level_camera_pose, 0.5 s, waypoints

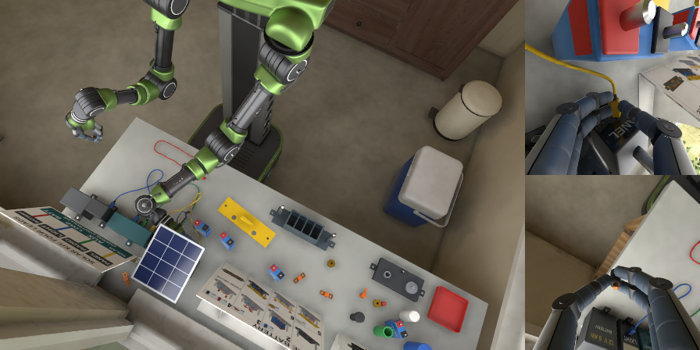R -544 1287 623, 0 100 -3, 99 0 16, 4, tips 0 -10 146, 12 11 146, -12 12 147. L -147 1370 229, 53 77 -35, 57 -63 -54, 5, tips 0 16 144, 12 -7 146, -12 -6 147. Base. Camera 2175, 7 93 35, 100 -8 0
R364822406500600497599500516004t500500500i500500500m500500500 L463842307553577465557437446005t500500500i500500500m500500500 B500500500

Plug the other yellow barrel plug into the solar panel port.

R364822406500600497599501516000t500507497i500498500m500494498 L464843307553577465557437446000t500486494i500512494m500515492
